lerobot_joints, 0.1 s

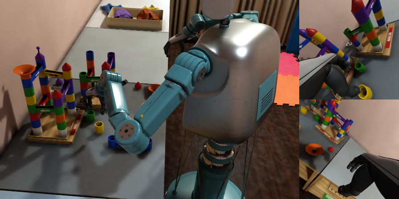R joints 69 73 -69 127 62 -55 28, 460 -251 899, 0 0 -100, 87 50 0, 57, tips 15 11 124, 21 82 126, 4 83 126. L joints 12 58 -8 127 37 -76 40, 456 345 854, 0 0 -100, -100 -7 0, 57, tips 15 -11 124, 21 -83 125, 4 -83 125. Torso joints 256. Base. Camera -381 1066 1663, 50 -66 -57, -78 -63 4
{"right_j1.pos": 69.3, "right_j2.pos": 72.7, "right_j3.pos": -68.6, "right_j4.pos": 127.0, "right_j5.pos": 61.7, "right_j6.pos": -55.2, "right_j7.pos": 28.3, "right_grip.pos": 59, "right_thumb_x.pos": 14.9, "right_thumb_y.pos": 10.6, "right_thumb_z.pos": 124.3, "right_index_x.pos": 21.3, "right_index_y.pos": 82.5, "right_index_z.pos": 125.5, "right_middle_x.pos": 3.9, "right_middle_y.pos": 82.7, "right_middle_z.pos": 125.7, "left_j1.pos": 12.1, "left_j2.pos": 57.7, "left_j3.pos": -8.1, "left_j4.pos": 127.1, "left_j5.pos": 37.1, "left_j6.pos": -76.0, "left_j7.pos": 39.8, "left_grip.pos": 60, "left_thumb_x.pos": 15.0, "left_thumb_y.pos": -10.5, "left_thumb_z.pos": 124.1, "left_index_x.pos": 21.4, "left_index_y.pos": -82.5, "left_index_z.pos": 125.4, "left_middle_x.pos": 3.5, "left_middle_y.pos": -83.2, "left_middle_z.pos": 124.7, "t1.pos": 256.0, "forward.pos": 0.0, "left.pos": 0.0, "turn_left.pos": 0.0}

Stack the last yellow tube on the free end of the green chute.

{"right_j1.pos": 69.3, "right_j2.pos": 72.6, "right_j3.pos": -68.6, "right_j4.pos": 127.0, "right_j5.pos": 61.6, "right_j6.pos": -55.3, "right_j7.pos": 28.4, "right_grip.pos": 60, "right_thumb_x.pos": 14.9, "right_thumb_y.pos": 9.9, "right_thumb_z.pos": 124.3, "right_index_x.pos": 21.3, "right_index_y.pos": 82.1, "right_index_z.pos": 125.6, "right_middle_x.pos": 4.2, "right_middle_y.pos": 82.9, "right_middle_z.pos": 125.7, "left_j1.pos": 3.0, "left_j2.pos": 58.9, "left_j3.pos": -4.4, "left_j4.pos": 127.7, "left_j5.pos": 35.1, "left_j6.pos": -71.0, "left_j7.pos": 40.8, "left_grip.pos": 60, "left_thumb_x.pos": 15.0, "left_thumb_y.pos": -10.5, "left_thumb_z.pos": 124.1, "left_index_x.pos": 21.4, "left_index_y.pos": -82.7, "left_index_z.pos": 125.4, "left_middle_x.pos": 3.6, "left_middle_y.pos": -83.2, "left_middle_z.pos": 124.7, "t1.pos": 256.0, "forward.pos": 0.0, "left.pos": -0.1, "turn_left.pos": 0.0}
